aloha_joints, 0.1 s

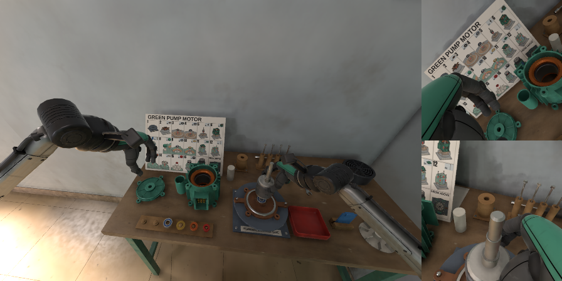R joints 17 44 -24 117 42 -62 52, 487 -145 182, 1 48 -88, 100 -9 -3, 54, tips 12 9 125, 24 77 126, 6 79 126, -10 43 56, -22 42 51. L joints 22 58 -6 138 54 -93 36, 404 231 318, 1 0 -100, -99 14 -1, 36, tips 15 -21 125, 24 -72 125, 7 -72 125, -10 -40 66, -21 -40 59. Torso joints 322. Base. Camera 114 9 633, 80 9 -59, 11 -99 -1
[0.377, 1.010, -0.110, 2.415, 0.936, -1.615, 0.635, 0.38, 0.015, -0.021, 0.125, 0.024, -0.072, 0.125, 0.007, -0.072, 0.125, -0.010, -0.040, 0.066, -0.021, -0.040, 0.059, 0.303, 0.764, -0.410, 2.036, 0.733, -1.089, 0.909, 0.56, 0.012, 0.009, 0.125, 0.024, 0.077, 0.126, 0.006, 0.079, 0.126, -0.010, 0.043, 0.056, -0.022, 0.042, 0.051, 0.322, 0.000, 0.000, 0.000]

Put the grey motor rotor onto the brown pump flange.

[0.368, 1.013, -0.100, 2.420, 0.938, -1.613, 0.636, 0.38, 0.015, -0.021, 0.125, 0.024, -0.072, 0.125, 0.007, -0.072, 0.125, -0.010, -0.040, 0.065, -0.021, -0.040, 0.059, 0.297, 0.767, -0.409, 2.036, 0.734, -1.086, 0.909, 0.40, 0.021, 0.056, 0.111, 0.022, 0.053, 0.120, 0.005, 0.055, 0.118, -0.011, 0.042, 0.056, -0.021, 0.041, 0.051, 0.322, 0.000, 0.000, 0.000]
